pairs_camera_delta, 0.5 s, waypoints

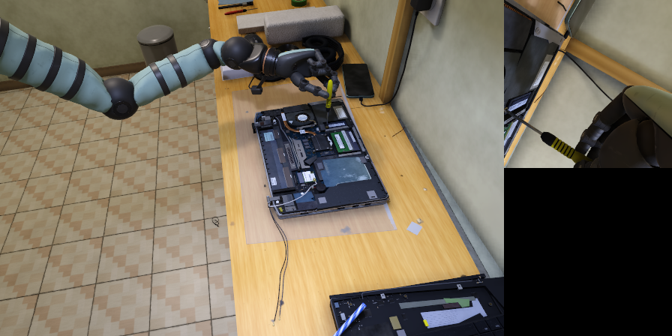R 173 -172 817, 55 69 -47, 84 -43 34, 4, tips 14 36 124, 21 55 125, 5 54 125, -12 43 56, -28 40 51. Base. Camera 610, -8 -68 -73

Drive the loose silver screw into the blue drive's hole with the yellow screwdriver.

position x=-2 y=+1 z=+4 rotation rx=+1.1 ry=+9.8 rz=+11.1 grip=-4 thumb thumb_x=+6 thumb_y=+33 thumb_z=-16 index index_x=-2 index_y=-20 index_z=-10 middle middle_x=+0 middle_y=-15 middle_z=-8 ring ring_x=+0 ring_y=+0 ring_z=+1 little little_x=+0 little_y=-1 little_z=+1 | base forward=+0 left=-1 turn_left=+0.0
